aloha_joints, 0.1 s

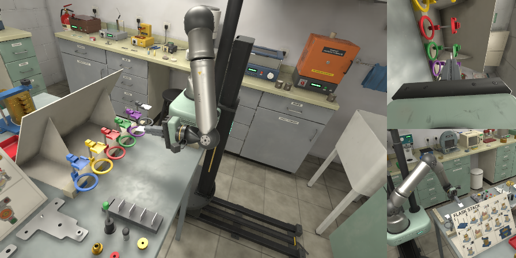R joints -94 48 20 109 -76 99 69, 95 461 141, 98 1 -21, 21 1 98, 1. Torso joints 568. Base. Camera -189 986 591, 18 -79 -58, -94 -32 14
[-1.637, 0.833, 0.345, 1.897, -1.318, 1.720, 1.213, 0.01, 0.568, 0.000, 0.000, 0.000]

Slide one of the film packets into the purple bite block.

[-1.722, 0.875, 0.257, 2.016, -1.305, 1.808, 1.361, 0.00, 0.569, 0.000, 0.000, 0.000]
